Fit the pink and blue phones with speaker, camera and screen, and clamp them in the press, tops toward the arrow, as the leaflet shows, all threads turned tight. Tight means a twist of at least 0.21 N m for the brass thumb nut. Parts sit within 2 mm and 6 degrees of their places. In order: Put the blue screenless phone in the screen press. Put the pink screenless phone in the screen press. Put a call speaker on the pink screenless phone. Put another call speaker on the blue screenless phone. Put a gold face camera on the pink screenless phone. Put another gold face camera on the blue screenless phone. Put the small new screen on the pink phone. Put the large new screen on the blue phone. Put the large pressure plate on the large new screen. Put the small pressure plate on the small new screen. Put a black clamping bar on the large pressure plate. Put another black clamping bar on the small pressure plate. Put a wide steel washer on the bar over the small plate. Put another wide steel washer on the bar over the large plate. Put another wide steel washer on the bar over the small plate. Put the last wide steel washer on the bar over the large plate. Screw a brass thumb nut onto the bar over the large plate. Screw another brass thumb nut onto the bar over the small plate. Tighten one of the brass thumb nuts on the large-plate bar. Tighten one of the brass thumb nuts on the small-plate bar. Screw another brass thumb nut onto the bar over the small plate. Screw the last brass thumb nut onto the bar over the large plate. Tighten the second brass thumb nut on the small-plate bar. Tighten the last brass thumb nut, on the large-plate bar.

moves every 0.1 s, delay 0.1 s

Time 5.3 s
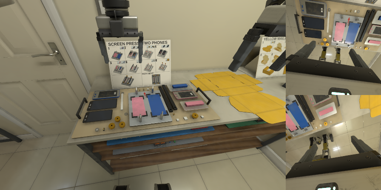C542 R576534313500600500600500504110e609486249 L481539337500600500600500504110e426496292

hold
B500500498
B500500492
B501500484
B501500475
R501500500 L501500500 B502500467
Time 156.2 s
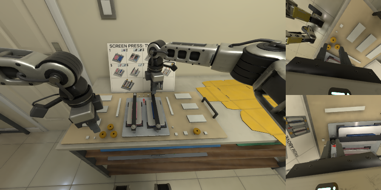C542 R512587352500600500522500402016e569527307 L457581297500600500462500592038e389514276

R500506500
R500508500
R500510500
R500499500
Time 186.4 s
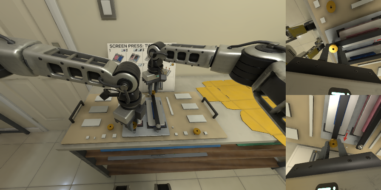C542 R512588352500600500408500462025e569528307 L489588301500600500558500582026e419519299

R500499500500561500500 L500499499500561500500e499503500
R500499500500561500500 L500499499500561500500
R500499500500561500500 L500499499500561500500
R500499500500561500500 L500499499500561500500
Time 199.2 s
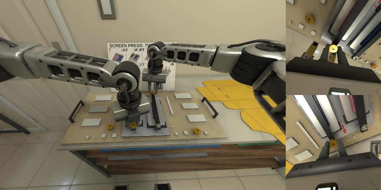C542 R512588352500600500404500529025e569527307 L489588301500600500597500525025e418521299

R500499500500557500500 L500499499500556500500
R500499500500558500500e500494499 L500499499500557500500
R500499500500558500500 L500499499500557500500
R500500500500554500500 L500499500500554500500e500500500
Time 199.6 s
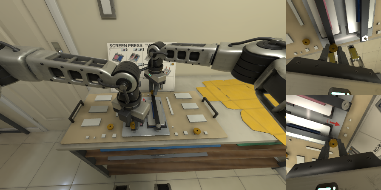C542 R512588352500600500456500590027e569526307 L489588301501600500585500447027e418523299

R500500500500535500500 L500500500500535500500
R500500500500514500500
L500500500500503500500
L500500500500501500504
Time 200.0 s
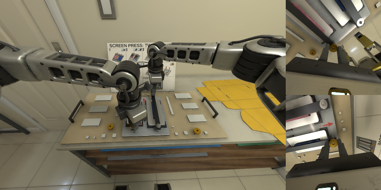C542 R512588352500600500495500600026e569525307 L489588301500600500557500418026e418523299

R500500500500500500504
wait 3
L500501500
hold
hold
R500500500500513500500 L500501500500512500500
R500500500500523500500 L500501500500523500500
R500500500500518500500 L500501500500518500500
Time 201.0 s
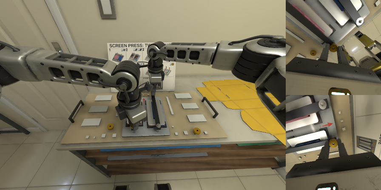C542 R512588352500600500503500600026e569525307 L489588301500600500550500414026e418524299

hold
hold
hold
R500500500500512500500 L500501499500512500500
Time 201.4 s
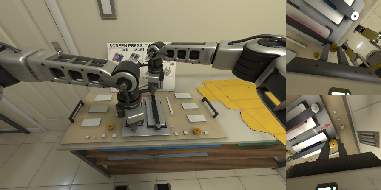C542 R512588352500600500517500599026e569525307 L489588301501600500537500407025e418524299

R500500500500521500500 L500501499500521500500
R500500500500516500500 L500500500500516500500
L500500500500507500500
R500500500500502500500
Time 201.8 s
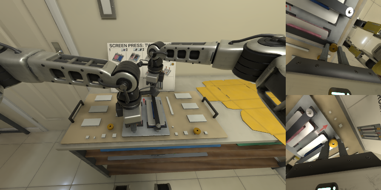C542 R512588352500600500535500594027e568524307 L489588301500600500520500402027e418525299

hold
R500500500500501500510 L501500500500501500510
R500500500500501500508 L501500500500501500508
L500500500
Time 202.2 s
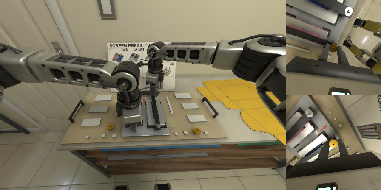C542 R512588352500600500536500593037e568524307 L489588301500600500518500402037e418525300

hold
hold
hold
R502491498 L499491500
R505483495500497500503 L497483500500499500503
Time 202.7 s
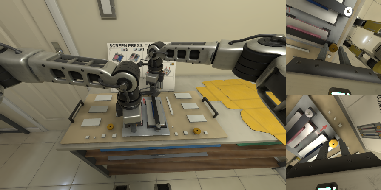C542 R512588352500600500537500593035e568524307 L489588301500600500518500402034e418525300

R509485490500482500500 L494484501500492500500
R513494486500464500500 L491492502500482500500
R516499481500452500500 L491496503500466500500e492492495
R518499478500448500500 L491498502500453500500
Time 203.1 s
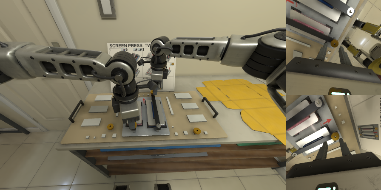C542 R516583348500600500511500599038e574522305 L487582301500600500530500405037e415522298

R520499477500446500500 L491499501500446500500
R521500476500446499500e527499488 L490499502499444500500
R521501476499446499500e526498487 L489499503499443500500
R521500476499445500500 L488500503500442500500
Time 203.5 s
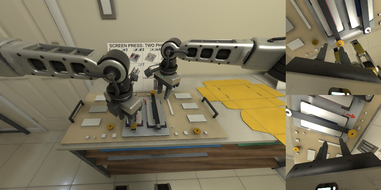C542 R524583338500600501438499578038e586522301 L483581302500600500587500451037e411519296

R521500476499445500500 L487500503500442500500e491494493
R521500475500446500500 L487500503500442500500e490492492
R521500476500446500500 L487500503499442500500e490493492
R521500476500445499500 L487500502499442500500e489495492
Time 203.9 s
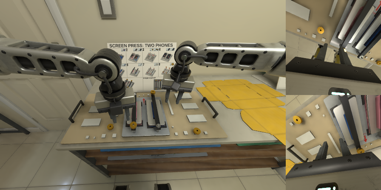C542 R533583328500600500400500509038e598523294 L478582303500600500594500533037e407517293

R521500476500445499500 L487500503500442500500e490495492
R521500475499446500500 L487500503500442500500e490495492
R521500476499446500500 L487501503500442500500e491496492
R520501476500445500500 L488501503500442500500e491496492
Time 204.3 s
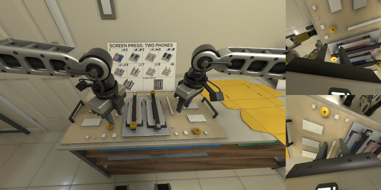C542 R543583317500600501424500435038e608525286 L472582304500600500537500593037e402515289

R520501476500445500500 L489502502500443500500e493496493
R520502477500446499500 L490502502500443500500e494496494
R517505481500450499500 L491504502499447500500e495497495
R513508486499457500500 L492505502499452500500
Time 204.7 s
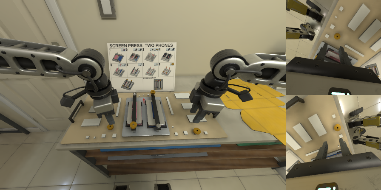C542 R551583307500600501495501400038e616527276 L467582306500600501455500589037e399513286

R510515489499472500500 L493505502500462500500
R508520491500487500500 L494507502500473500500
R504519493500496499500 L494514501500485500500
R502515497 L493520501
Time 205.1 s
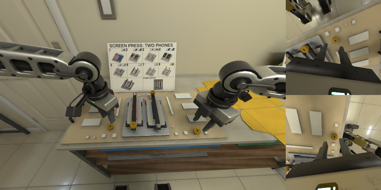C542 R556589302500600501538501407038e621531269 L464585306501600500414500550037e397513285

R500508499 L495520501
L498515500
R500500501 L500509500
L500503500
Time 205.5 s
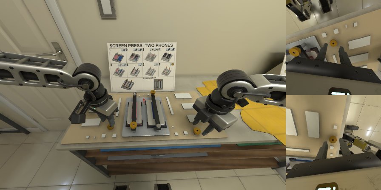C542 R556593301500600500538500408038e621532269 L462592307500600500411500546037e396517285

R500500500
hold
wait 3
R500504501500495500500 L500506500
R500508501500490500500 L500513500
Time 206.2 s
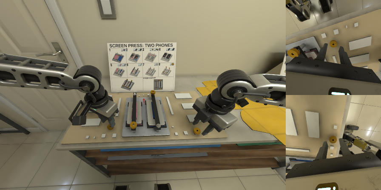C542 R556593301500600500538500408038e621532269 L462593307500600500411500546037e396517285

R500511501500488500500 L500517500
R501511500500489500500 L500516500e504504504
R501511500500493500500 L501512500
R500510500 L500508500
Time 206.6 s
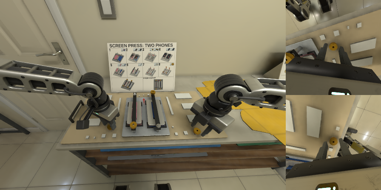C542 R557597301500600500552500415038e621533269 L462599306500600500411501546037e397520287

R500506500 L500505500
R500502500
hold
hold
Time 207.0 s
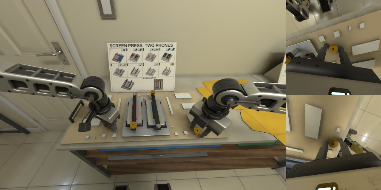C542 R557600302500600501554500416038e620534270 L462602307501600500411500546037e398521287

R500500500500500500484 L500500500500500500484
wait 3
R500500500500500500495 L500500500500500500494
hold
hold
R500490500 L500488500
